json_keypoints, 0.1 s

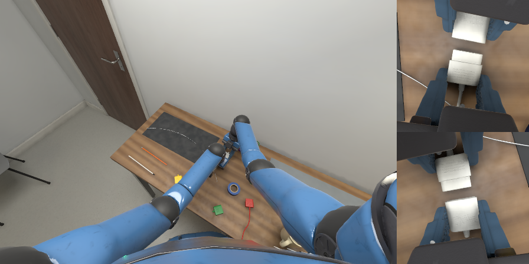R 547 -215 18, -26 26 -93, 72 69 -1, 38. L 493 -163 20, 19 -18 -97, -72 -69 -1, 38. Base. Camera 103 -7 867, 59 -6 -81, -11 -99 0
{"right": {"points": [577.6, -246.4, 129.5, 525.7, -235.2, 18.0, 567.6, -195.2, 17.6]}, "left": {"points": [471.1, -141.3, 135.6, 472.6, -183.0, 19.4, 514.2, -142.9, 19.9]}, "base": [0.0, 0.0, 0.000]}

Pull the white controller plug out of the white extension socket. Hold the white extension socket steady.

{"right": {"points": [577.8, -246.7, 129.0, 529.3, -232.2, 17.6, 564.3, -198.8, 17.2]}, "left": {"points": [466.3, -141.2, 135.8, 481.2, -169.6, 19.7, 495.6, -155.8, 19.9]}, "base": [0.1, 0.1, 0.000]}
